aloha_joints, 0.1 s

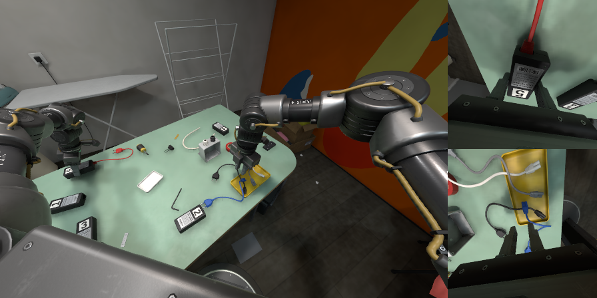R joints 101 -5 -111 84 -66 14 36, 505 42 109, -1 7 -100, -57 -82 -5, 23. L joints 91 61 -132 41 -72 11 -150, 372 797 36, -26 26 -93, -70 -72 0, 50. Torso joints 765. Base. Head 14 46. Camera 129 22 612, 67 17 -72, 24 -97 0
[1.582, 1.073, -2.307, 0.720, -1.253, 0.199, -2.626, 0.45, 1.771, -0.093, -1.929, 1.474, -1.145, 0.238, 0.624, 0.21, 0.765, 0.000, 0.000, 0.000, 0.244, 0.801]

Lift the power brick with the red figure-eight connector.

[1.792, 1.183, -2.269, 0.921, -1.310, 0.036, -2.607, 0.36, 1.776, 0.031, -1.872, 1.541, -1.059, 0.244, 0.522, 0.21, 0.765, 0.000, 0.000, 0.000, 0.242, 0.802]
